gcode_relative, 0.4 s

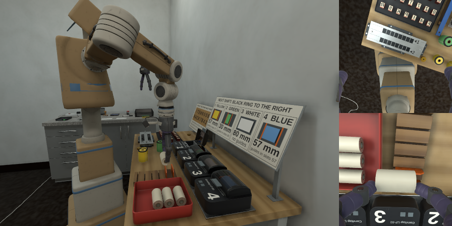R 192 -514 120, -1 1 -100, 38 92 1, 47, tips 0 -32 146, 0 32 146. L 346 -4 363, 0 0 -100, 0 -100 0, 126, tips 0 75 146, 0 -74 147. Base. Camera -91 -974 367, 54 83 -16, 84 -55 -1

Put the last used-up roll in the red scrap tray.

T1 G91 G1 X-83.5 Y-50.5 Z-29.1 A2.8 B6.5 C0.1 S31.8
